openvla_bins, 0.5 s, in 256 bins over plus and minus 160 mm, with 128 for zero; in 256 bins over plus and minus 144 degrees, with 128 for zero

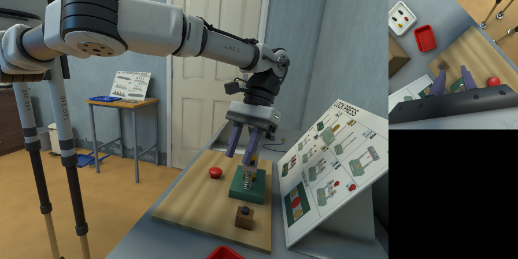R 102 60 481, -33 94 1, -67 -24 71, 36. Base. Camera 352, 4 -95 -29

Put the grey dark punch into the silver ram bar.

126 149 109 119 87 120 84 128 128 128
